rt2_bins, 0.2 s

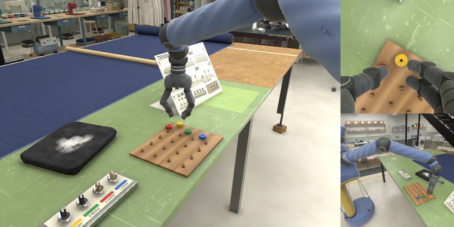R 692 -976 928, -1 1 -100, -97 -24 1, 31, tips 0 -27 177, 15 26 178, -15 26 178. Base. Camera 358 16 1422, 31 -85 -43, -94 -35 0

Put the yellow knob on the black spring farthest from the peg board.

0 127 121 116 128 128 130 203 128 128 128 128 128 128 128 128 128 128 128 128
